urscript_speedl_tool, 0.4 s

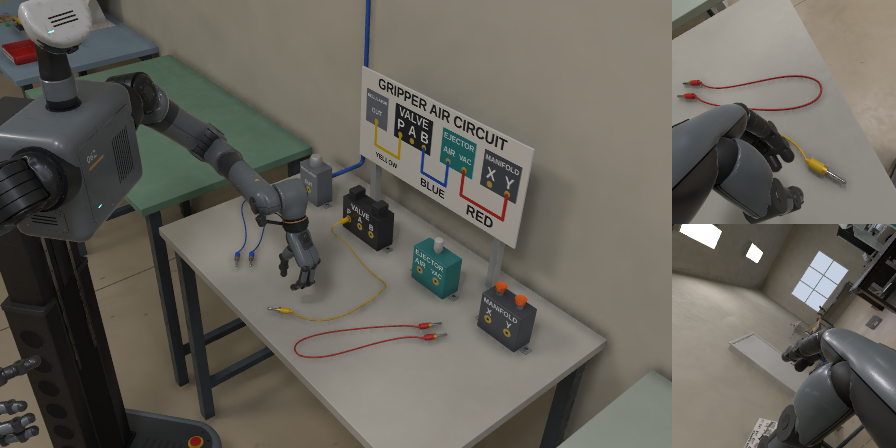R -453 795 699, 95 -17 27, 25 -14 -96, 96, tips 17 -13 122, 29 106 124, 6 107 125, -18 107 121. L -106 1112 1334, -35 93 14, -70 -35 61, 27, tips 17 -25 123, 25 -68 125, 6 -68 125, -13 -40 67. Base. Camera 2059, 0 58 82, 100 -1 0

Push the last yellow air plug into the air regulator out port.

speedl(in_tool([0.000, 0.000, 0.000, 0.00, 0.00, 0.00]), a=5) # right
rq_move(0) # right
set_thumb([0.000, 0.000, 0.000]) # right
set_index([0.000, 0.000, 0.000]) # right
set_middle([0.000, 0.000, 0.000]) # right
set_ring([0.000, 0.000, 0.000]) # right
speedl(in_tool([0.029, -0.014, 0.038, 0.07, -0.29, 1.31]), a=5) # left
rq_move(184) # left
set_thumb([0.000, 0.000, 0.000]) # left
set_index([0.000, 0.000, 0.000]) # left
set_middle([0.000, 0.000, 0.000]) # left
set_ring([0.000, 0.000, 0.000]) # left
set_base([0.000, 0.000, 0.000])
